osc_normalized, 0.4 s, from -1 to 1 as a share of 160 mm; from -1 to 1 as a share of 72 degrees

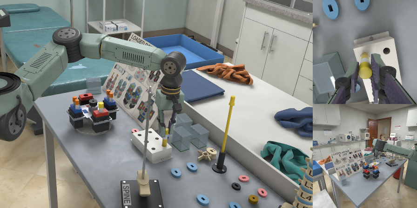R 749 -21 109, 0 0 -100, -98 19 0, 18. Base. Camera 165 -917 788, 45 75 -48, 88 -47 8

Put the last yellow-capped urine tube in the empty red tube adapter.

[-0.010, 0.024, 0.310, 0.000, 0.000, 0.000, 0.76, 0.000, 0.000, 0.000]
